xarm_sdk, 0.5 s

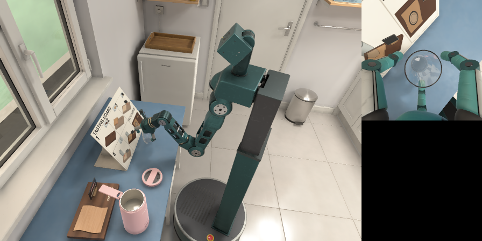R 472 55 88, 35 -31 -88, -81 -57 -12, 91, tips 0 -54 152, 47 27 153, -47 27 152. Base. Camera -127 847 1074, 32 -67 -67, -88 -47 4
arm.set_servo_cartesian([472.4, 55.5, 87.7, -172.3, -26.9, -58.3])
arm.set_gripper_position(525)
arm.move_thumb(0.0, -54.0, 152.4)
arm.move_index(47.0, 27.1, 153.0)
arm.move_middle(-46.5, 26.9, 151.9)
base.move(0.0, 0.0, 0.0)

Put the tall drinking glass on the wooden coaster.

arm.set_servo_cartesian([472.4, 55.5, 82.7, -172.1, -26.9, -58.3])
arm.set_gripper_position(472)
arm.move_thumb(0.0, -48.9, 152.4)
arm.move_index(43.1, 25.2, 152.6)
arm.move_middle(-42.3, 24.3, 152.3)
